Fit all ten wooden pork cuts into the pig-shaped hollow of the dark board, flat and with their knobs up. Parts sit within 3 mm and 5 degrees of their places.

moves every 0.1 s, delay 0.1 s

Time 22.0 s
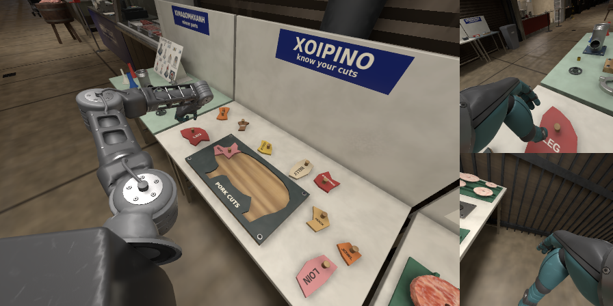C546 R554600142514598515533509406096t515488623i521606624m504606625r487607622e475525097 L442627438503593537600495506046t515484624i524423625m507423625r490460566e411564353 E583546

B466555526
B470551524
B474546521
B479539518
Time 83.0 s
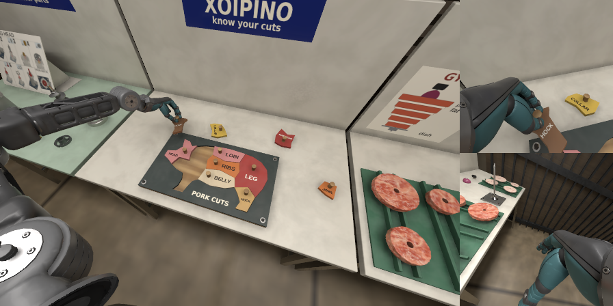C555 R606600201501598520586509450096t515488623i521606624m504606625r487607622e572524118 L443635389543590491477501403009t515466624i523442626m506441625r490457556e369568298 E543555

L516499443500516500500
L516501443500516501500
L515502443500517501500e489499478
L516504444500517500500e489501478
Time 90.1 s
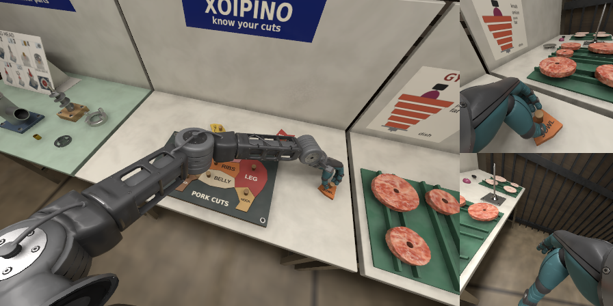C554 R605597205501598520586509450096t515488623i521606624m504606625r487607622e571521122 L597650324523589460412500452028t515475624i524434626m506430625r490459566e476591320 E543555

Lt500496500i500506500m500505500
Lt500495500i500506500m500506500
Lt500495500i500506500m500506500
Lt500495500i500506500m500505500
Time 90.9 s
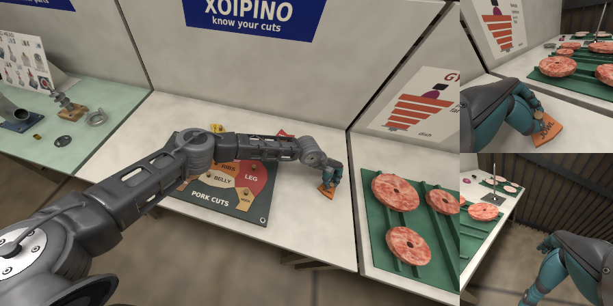C555 R606600201501598520586509450096t515488623i521606624m504606625r487607622e572524118 L599653320523589460412500452013t515471625i524443626m506443626r490459566e478595317 E543555

Lt500495499i499503499m500501499
Lt501490498i499505499m500502498r500500499
Lt501485496i499506498m499503497r500500497
Li499507498m499505497
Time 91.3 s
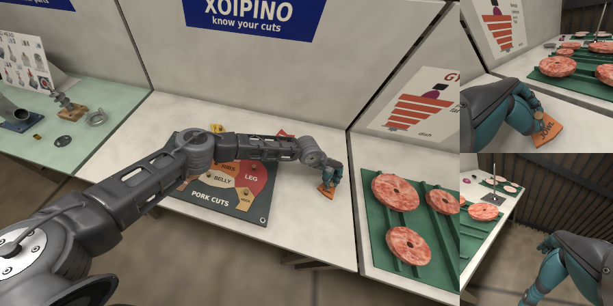C555 R606600201501598520586509450096t515488623i521606624m504606625r487607622e572524118 L599653320523589460412500452011t515470625i524444626m507444625r490459565e478595317 E543555

L500498500t501487496m499506497r500500497
L500495500m500506498r500500497
L500490500
L500485500r500500497
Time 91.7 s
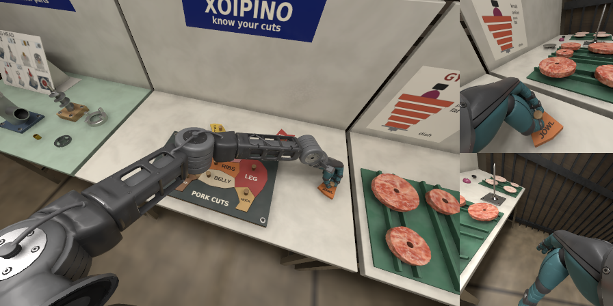C555 R606600201501598520586509450096t515488623i521606624m504606625r487607622e572524118 L599652320523589460412500452009t515468624i524444626m506444625r490459561e478594317 E543555

L500482500
L500481500i498507497r500499497
L500488500
hold
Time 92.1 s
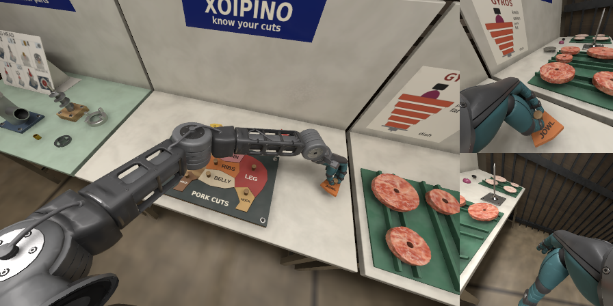C555 R606600201501598520586509450096t515488623i521606624m504606625r487607622e572524118 L599645320522589460412500452009t514468624i524445625m506444625r490459558e476591319 E543555

Lt502488497r500499498
hold
L500498500
L496491501
L489483502
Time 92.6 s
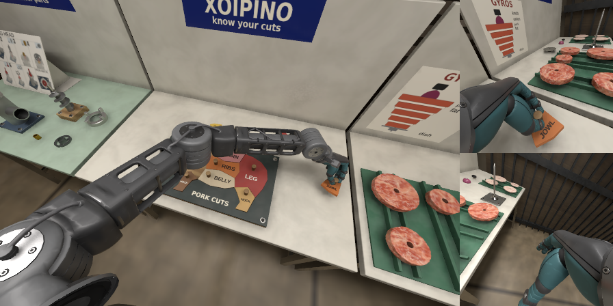C555 R606600201501598520586509450096t515488623i521606624m504606625r487607622e572524118 L599644320522589460412500452009t515469624i524445625m506445625r490458556e476591319 E543555

L477479505500499501500e476484517
L465479507500498501500
L453480509501498501500
L445483510501498501500
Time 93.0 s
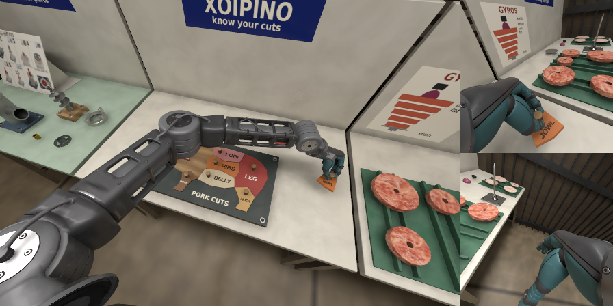C555 R606600201501598520586509450096t515488623i521606624m504606625r487607622e572524118 L590636322523589460413500451009t515469624i524445625m506445625r490458556e467585325 E543555

L441486510501497501500
L440488511501497501500
L439490511501497501500e442488506
L439493511500498501500
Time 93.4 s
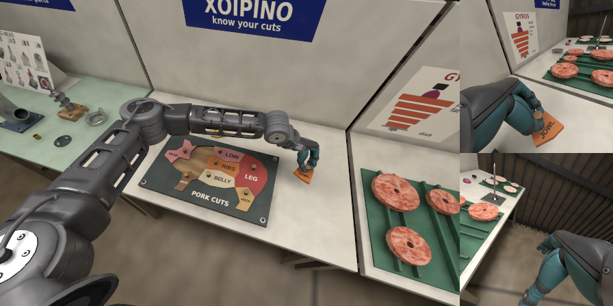C555 R606600201501598520586510450096t515488623i521606624m504606625r487607622e572524117 L566630326524590464415501447009t515469624i524445625m506445625r490458556e442581332 E543555

L439494511500498501500
L439496511501497502500
L439497511501497502500
L440498511501497501500
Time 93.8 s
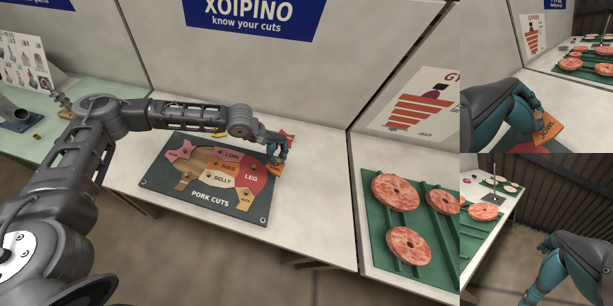C555 R606600201501598520586510450096t515488623i521606624m504606625r487607622e572524118 L540627331524591466418501443009t515469624i524445625m506445625r490458556e417578330 E543555

L440499512501498501500
L439500511501498501500
L439502511501497501500
L439503511502497501500
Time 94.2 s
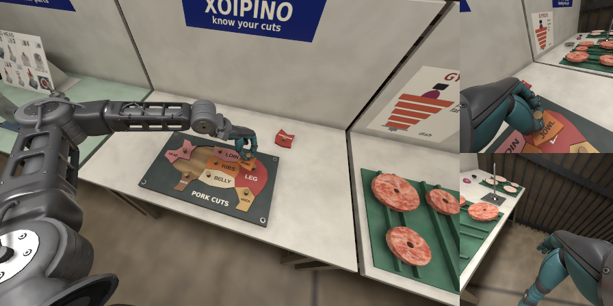C555 R606600201501598520586510450096t515488623i521606624m504606625r487607622e572524118 L515627336524592469420501440009t515469624i524445625m506445625r490458556e394575321 E543555

L440504511502497501500
L440505511502497500500
L440508511502497501500e465490461
L440510511502497501500e471493461
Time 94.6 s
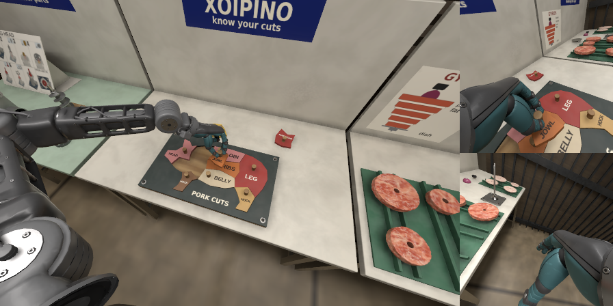C555 R606600201501598520586510450096t515488623i521606624m504606625r487607622e572524118 L486629341526593473423503436009t515469624i524445625m506445625r490458556e371569301 E543555

L442513511501497501500e474495462
L443517511500497502500
L451520509499498502500
L460521508499499502500
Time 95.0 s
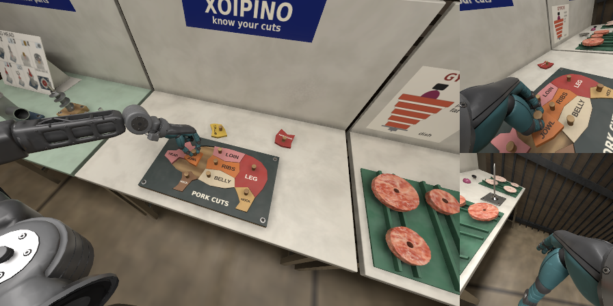C555 R606600201501598520586509450096t515488623i521606624m504606625r487607622e572524118 L465634345525594475426502433009t515469624i524445625m506445625r490458556e364567289 E543555

L473521506
L484520504500499501500
L492516502
L497511500
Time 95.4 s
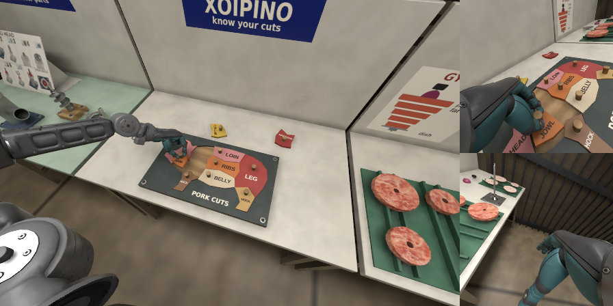C555 R606600201501598520586509450096t515488623i521606624m504606625r487607622e572524118 L452643348524594475427501432009t515469624i524445625m506445625r490458556e362567285 E543555

L499506500
hold
hold
hold
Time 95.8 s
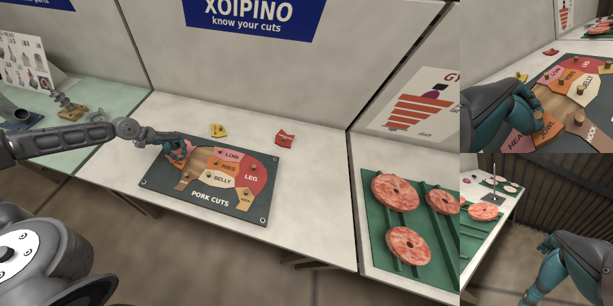C554 R604597205501598520586509450096t515488623i521606624m504606625r487607622e571521122 L449643351524594475428500431009t515469624i524445625m506445625r490458556e360564289 E543555

L500501500499501500500
L499502500499502500500
L499503500
L500503500
L500506500
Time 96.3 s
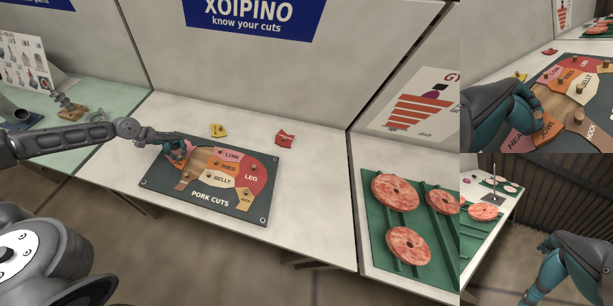C554 R604597205501598520586509450096t515488623i521606624m504606625r487607622e571521122 L449644351523594474426500432009t515469624i524445625m506445625r490458556e360565289 E543555

L500508500
L500507500
L500505501
L499503501
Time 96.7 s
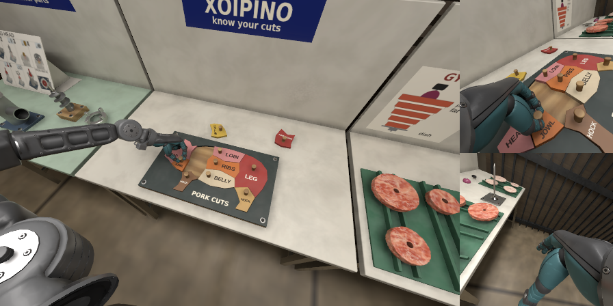C554 R604597205501598520586509450096t515488623i521606624m504606625r487607622e571521122 L449646351523594474426500432009t515469624i524445625m506445625r490458556e361565290 E543555

L499502501
hold
hold
Lt502491498i499506498m500503499r500499500
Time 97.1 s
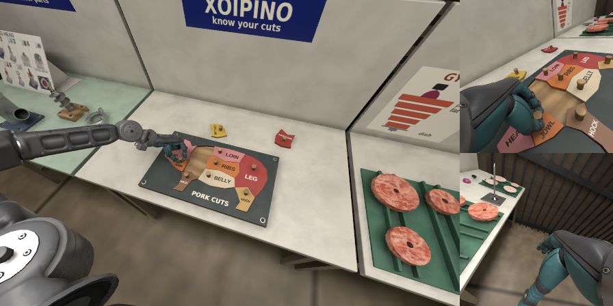C554 R604597205501598520586509450096t515488623i521606624m504606625r487607622e571521122 L449648351524594474426500432009t515469624i524445625m506445625r490457556e361565291 E543555

hold
Lt502493498i499504499m500502499
Lt500498499i499502499m500501499r500501500
L499499500t500501500i500499500m500499500r500501500
Lt500503500i500497500m500497500
L500497500t500504500i500495500m500495500
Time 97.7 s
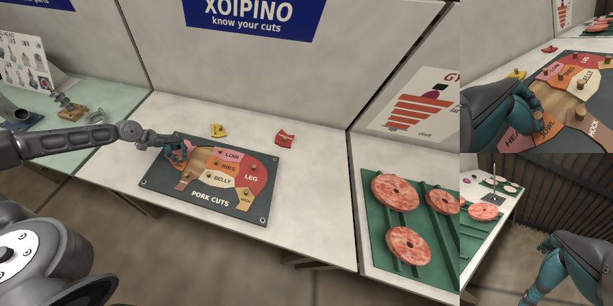C555 R606600201501598520586509450096t515488623i521606624m504606625r487607622e572524118 L451651348523594474426500433011t515470624i524444625m507444625r490458556e363568287 E543555

L501491501t500516499i500481499m500481499r500501504
L502484502t500514500i500481500m500479500r500502506
L505475508501499500500t500509500m500485500r500502507
L509468515r500501506
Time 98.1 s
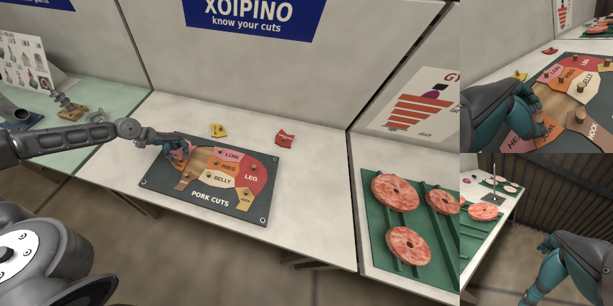C554 R604597205501598520586509450096t515488623i521606624m504606625r487607622e571521122 L449644352524594474426500432038t515482624i524429625m507428625r490459559e361565290 E543555

L517468528500498498500r500500504
L525473540498497497500t500499500
L530483547497496497500r500500501
L532492550496495498500r500500501
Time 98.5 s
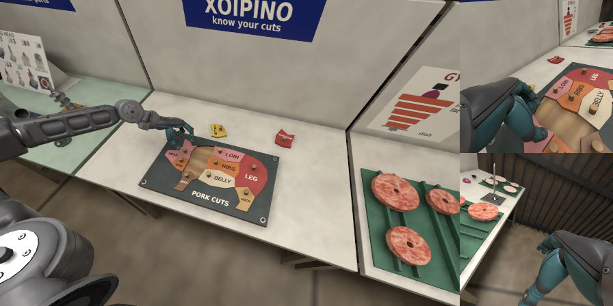C555 R606600201501598520586509450096t515488623i521606624m504606625r487607622e572524118 L458635359526593474428501431046t515484624i524423625m507423625r490460565e366568293 E543555

L532501550496495498500
L532506550497496498500
L531513549499496498500
L530517547499496497500
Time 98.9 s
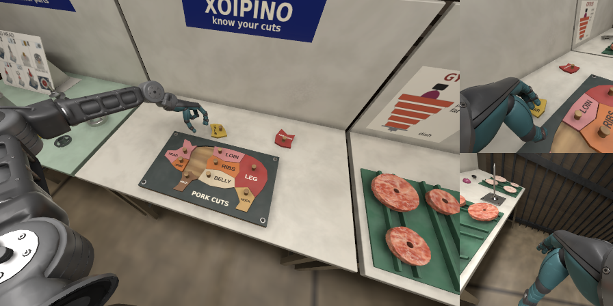C554 R604597205501598520586509450096t515488623i521606624m504606625r487607622e571521122 L469630383531590471433499426046t515484624i524423625m507423625r490460566e379569314 E543555

L525520539499496498500
L519521531500497499500e534508519
L511520520501498499500
L505516511
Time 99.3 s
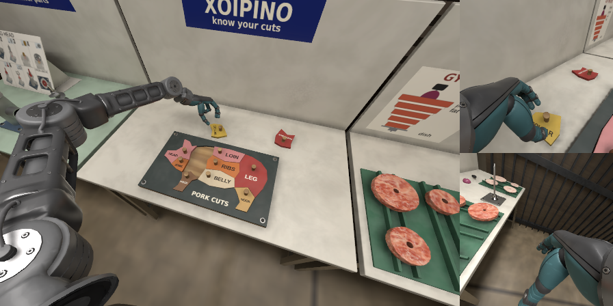C554 R605597205501598520586509450096t515488623i521606624m504606625r487607622e571521122 L480638400535589470436499423046t515484624i524423625m507423625r490460566e395574326 E543555

L501511504500499500500
hold
hold
hold
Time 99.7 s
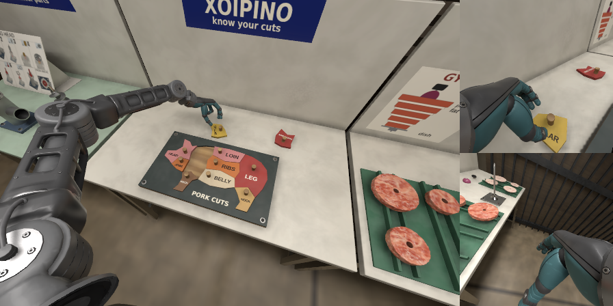C554 R604597205501598520586509450096t515488623i521606624m504606625r487607622e571521122 L482642403536589471437500422046t515484624i524423625m507423625r490460566e399576328 E543555

L504506497t500495500i499505500m500505500
L508512493
L511516491t500495500i500505500m500505500
L511515492t500496500i500505500m500505500
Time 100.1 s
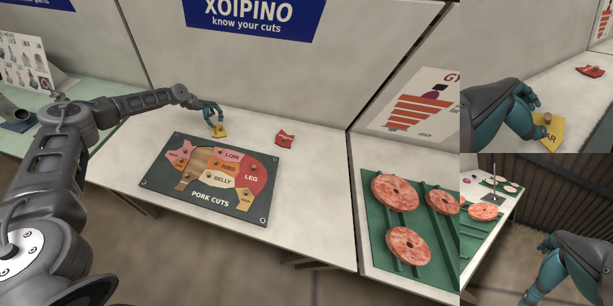C554 R605597205501598520586509450096t515488623i521606624m504606625r487607622e571521122 L484646401536589471437500422037t515480624i523427625m507427625r490460566e400576328 E543555

L509513493t500496500i500505500m500505500
L506509494t500496500i500505500m500505500
L503505497t500496500i500505500m500505500
Lt500495500i500505500m500505500
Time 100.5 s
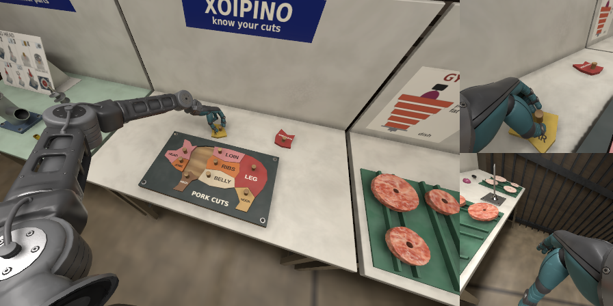C554 R604597205501598520586509450096t515488623i521606624m504606625r487607622e571521122 L487650399536589471437500422028t515475624i524433625m507433625r490460566e401578328 E543555

Lt500495500i500505500m500505500
Lt500495500i500505500m500505500
Lt500495500i500505500m500505500
Lt500495500i500506500m500505500
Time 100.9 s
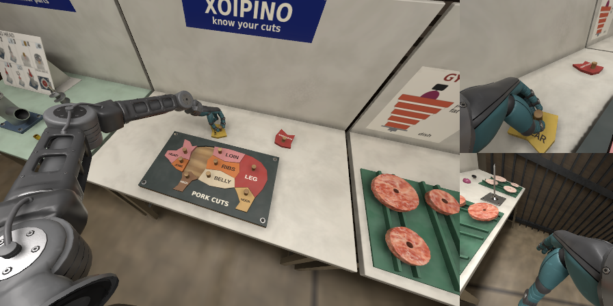C554 R604597205501598520586509450096t515488623i521606624m504606625r487607622e571521122 L487651399536589471437500422016t515470625i524439626m507439625r490460566e401578328 E543555

Lt500495500i500506500m500505500
Lt500500499i500501500m500505500
Lt500495499i499503499m500502499
Lt501490497i499504498m499502498r500500498
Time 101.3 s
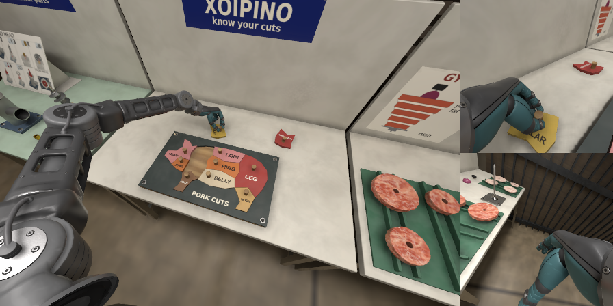C554 R604597205501598520586509450096t515488623i521606624m504606625r487607622e571521122 L487651399536589471437500422012t515469625i524442626m507443626r490460566e401578328 E543555

Lt501486497i499505498m499503498r500500497
Lt501490497m499503498
Li499506498m500504498r500500497
Lt501491497r500500497
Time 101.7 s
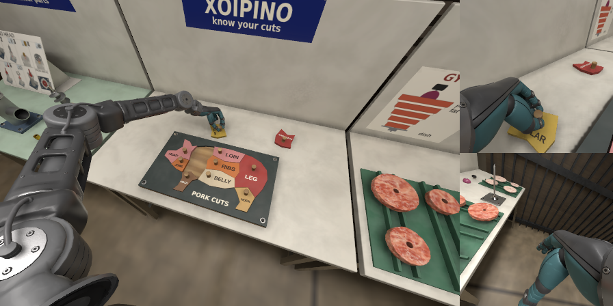C554 R604597205501598520586509450096t515488623i521606624m504606625r487607622e571521122 L487651399536589471437500422009t515467624i524442626m506442625r490460563e401578328 E543555

L500497500
L500494500t501490497r500500497
L500490500m500505498
L501486500r500499497
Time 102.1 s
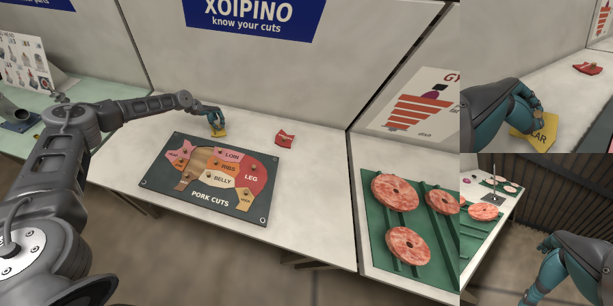C554 R604597205501598520586509450096t515488623i521606624m504606625r487607622e571521122 L487649399536589471437500422009t515466624i524442626m506442625r490460560e401578328 E543555

L501482500t501490497i499506498
L500482500r500499498
L500488500t501489497r500499498
hold
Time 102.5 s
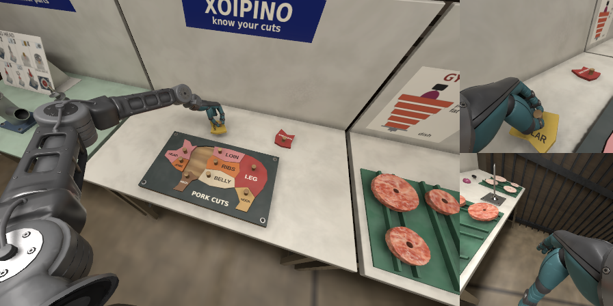C554 R604597205501598520586509450096t515488623i521606624m504606625r487607622e571521122 L487642399536589471437500422009t515466624i524442626m507442625r490459557e399576328 E543555

Li498507498r500499499
L500500500
L499498500500499500500t501488497m499506498
L498492497500497500500
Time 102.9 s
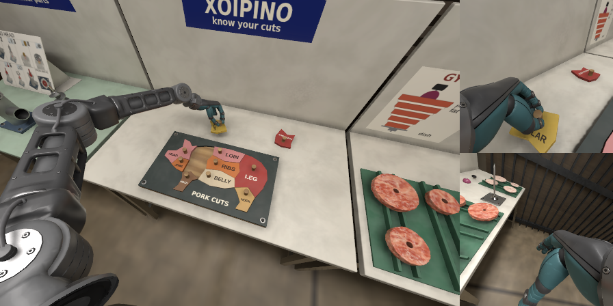C554 R604597205501598520586509450096t515488623i521606624m504606625r487607622e571521122 L487642399536589471437500422009t515466624i524443626m507442625r490457556e399575327 E543555

L496485493500493500500
L494483487501487501500m500506497
L491485482501483502500
L490488479500480502500
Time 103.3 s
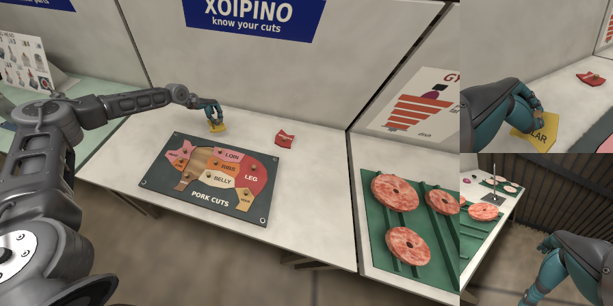C554 R604597205501598520586509450096t515488623i521606624m504606625r487607622e571521122 L485636394539590478452500413009t515466625i524443626m506443625r490457556e390571323 E543555

L490490478500479501500
L490492477500477501500
L489494475500475502500
L488497474500473502500
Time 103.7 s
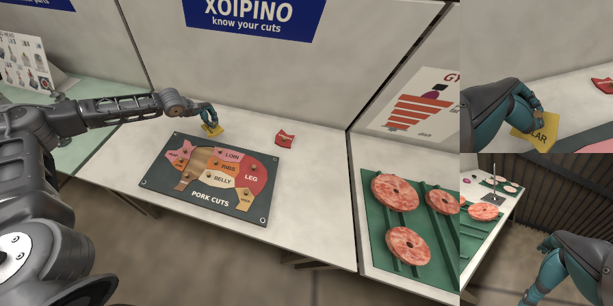C554 R604597205501598520586509450096t515488623i521606624m504606625r487607622e571521122 L481632386542590490478499403009t515466625i524443626m506443625r490457556e382570317 E543555

L488499475500473502500
L488502475500473502500
L488505475500473502500
L490510476499476502500
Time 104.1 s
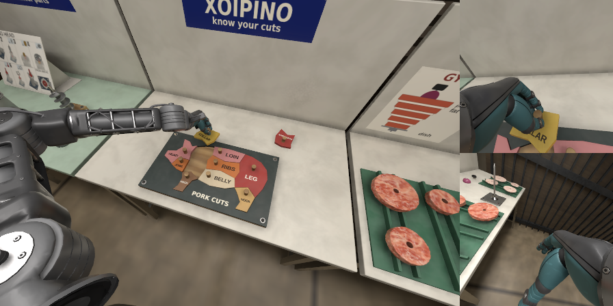C554 R604597205501598520586509450096t515488623i521606624m504606625r487607622e571521122 L476632375540592506517500401009t515466625i524443626m506443625r490457556e378569313 E543555

L492514479499479502500
L493517484499483502500
L495519488499488501500
L497517493499493501500
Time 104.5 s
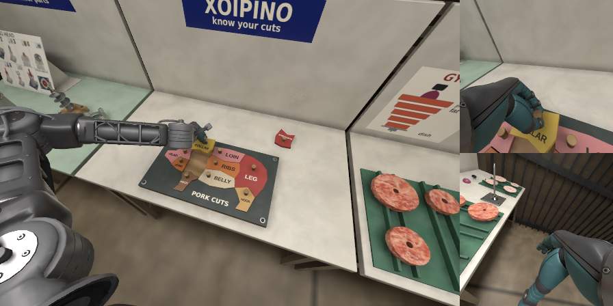C554 R605597205501598520586509450096t515488623i521606624m504606625r487607622e571521122 L472638368534592516544500410009t515466625i524443626m506443625r490457556e380570316 E543555

L498514497
L499508500500499500500
L500503500500499500500
hold
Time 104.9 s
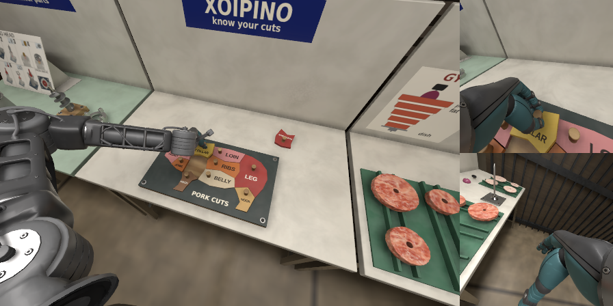C554 R604597205501598520586509450096t515488623i521606624m504606625r487607622e571521122 L471643366533593518548499412009t515466625i524443626m506443625r490457556e382571317 E543555

hold
hold
L499501501499500502500
L499502501499500504500
L500503501499500504500
